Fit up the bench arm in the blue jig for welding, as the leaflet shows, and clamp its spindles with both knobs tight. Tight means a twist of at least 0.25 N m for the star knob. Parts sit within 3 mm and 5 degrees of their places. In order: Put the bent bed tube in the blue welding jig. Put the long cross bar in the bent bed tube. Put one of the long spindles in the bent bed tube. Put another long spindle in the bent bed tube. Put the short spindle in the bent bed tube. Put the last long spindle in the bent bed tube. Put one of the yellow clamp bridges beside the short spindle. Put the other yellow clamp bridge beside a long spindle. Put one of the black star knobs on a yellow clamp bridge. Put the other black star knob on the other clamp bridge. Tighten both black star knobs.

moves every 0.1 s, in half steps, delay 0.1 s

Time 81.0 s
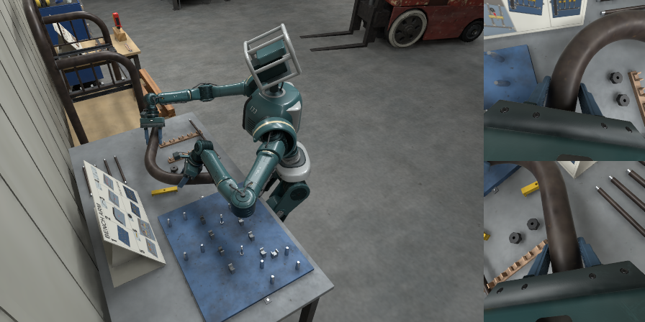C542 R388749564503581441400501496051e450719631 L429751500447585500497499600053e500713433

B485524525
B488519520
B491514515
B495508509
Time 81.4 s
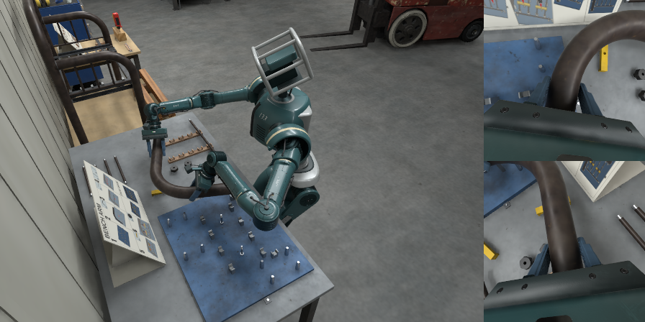C542 R397749539508581442401501487051e453719614 L444751478447585495489499599053e517713421

B498504504
B499503503
B499507506
B497513512
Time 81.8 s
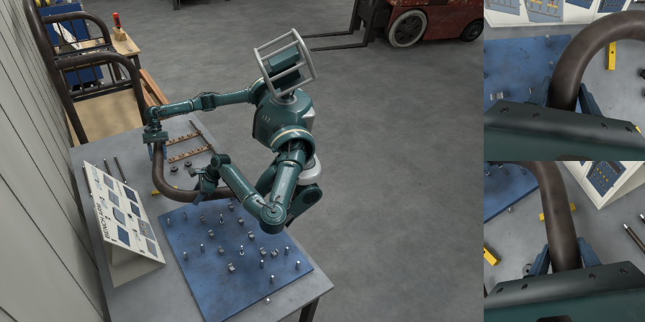C542 R399749534509581442401501485051e453719610 L447751475447585494487499599053e521713418

B496519517
B494524521
B494528525
B493531528
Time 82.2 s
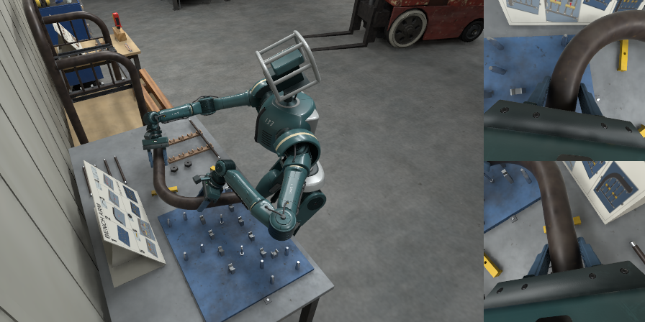C542 R402749521512581442402501481051e453719599 L453751463447585491482499598053e529713410

B492533531
B491536533
B491537534
B492538534
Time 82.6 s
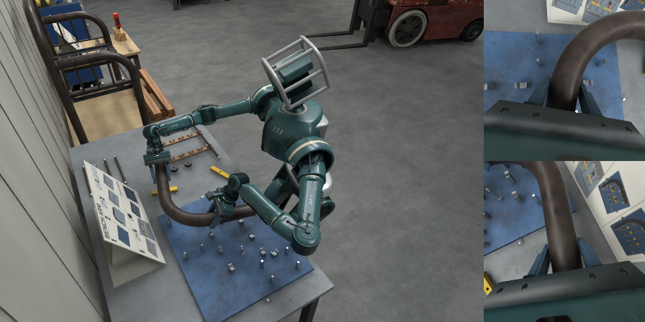C542 R409749499516581443404501474051e455719577 L465751445448585487475499597053e547713396

B492538534
B491537534
B491535533
B492534532
